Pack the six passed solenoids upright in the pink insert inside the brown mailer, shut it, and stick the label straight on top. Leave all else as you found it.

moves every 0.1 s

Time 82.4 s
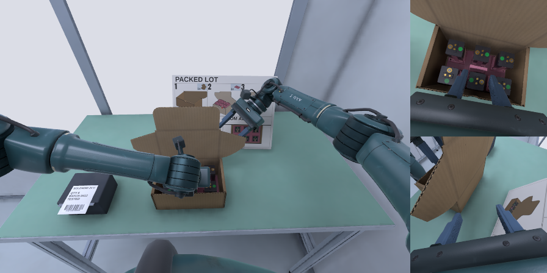C542 R516608371432568472443475578069e578562315 L487615330499585553600500502042e418545293

L478468507496504495460
L464480511493506492460
R499500500 L457492514492507490500
L455501514492507489500
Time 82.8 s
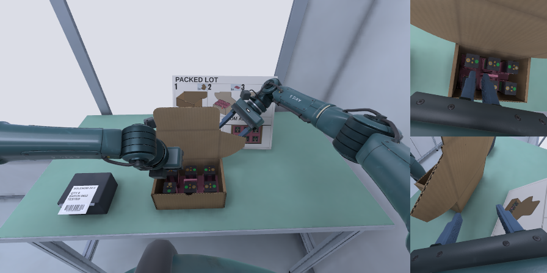C541 R516608371432568472443475578069e578562315 L472608335514589544599487494009e400539285

L454504514492508488500
L453504514492508488500e465502470
L453503513492508489500
L454502514492508489500
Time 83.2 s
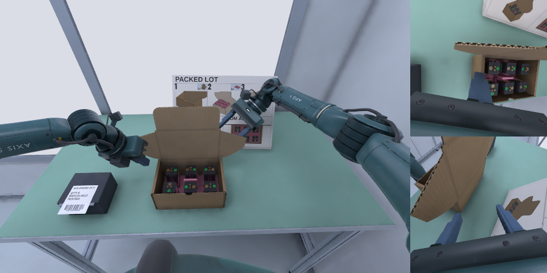C541 R515608371432568472443475578069e578561315 L451609341533589531594470486000e385540272

L455503515492509487500
L461503517492509487500
L467502519492509486500
L482501521492509486500
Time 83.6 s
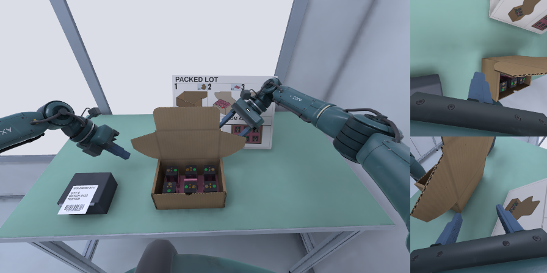C541 R516608371432568472443475578069e578561315 L435610349553583515584450480000e383548270

L498501525493509485500
L518500525495507486500
L534500522496504489500
L537500517498502493500
